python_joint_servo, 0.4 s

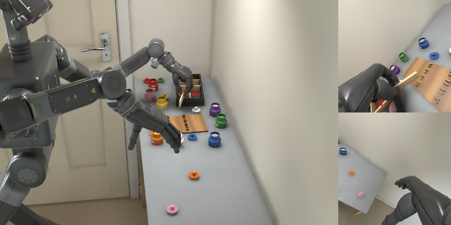R joints 3 119 14 124 98 -59 44, 382 -327 338, 0 0 -100, 100 0 0, 96, tips 15 -12 123, 21 106 124, 4 106 125, -13 107 122, -28 104 102. L joints 29 32 3 95 42 -84 -15, 533 357 107, 8 -1 -100, -95 30 -7, 1, tips 15 -39 125, 23 -55 126, 6 -55 126, -11 -43 56, -22 -42 51. Torso joints 345. Base. Camera 360 -1267 1030, 6 84 -53, 100 -7 -1
right.servo_j([0.061, 2.070, 0.252, 2.168, 1.719, -1.021, 0.768])
right.gripper.move(0.096)
right.move_thumb(0.015, -0.012, 0.123)
right.move_index(0.021, 0.106, 0.124)
right.move_middle(0.004, 0.106, 0.125)
right.move_ring(-0.013, 0.107, 0.122)
right.move_little(-0.028, 0.104, 0.102)
left.servo_j([0.506, 0.550, 0.045, 1.658, 0.737, -1.464, -0.254])
left.gripper.move(0.001)
left.move_thumb(0.015, -0.039, 0.125)
left.move_index(0.023, -0.055, 0.126)
left.move_middle(0.006, -0.055, 0.126)
left.move_ring(-0.011, -0.043, 0.056)
left.move_little(-0.022, -0.042, 0.051)
torso.move(0.345)
base.move(0.000, 0.000, 0.000)

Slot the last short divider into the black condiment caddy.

right.servo_j([0.060, 2.070, 0.252, 2.168, 1.718, -1.020, 0.768])
left.servo_j([0.489, 0.510, 0.050, 1.710, 0.482, -1.475, 0.028])
left.gripper.move(0.000)
left.move_thumb(0.016, -0.053, 0.120)
left.move_index(0.022, -0.050, 0.124)
left.move_middle(0.005, -0.049, 0.123)
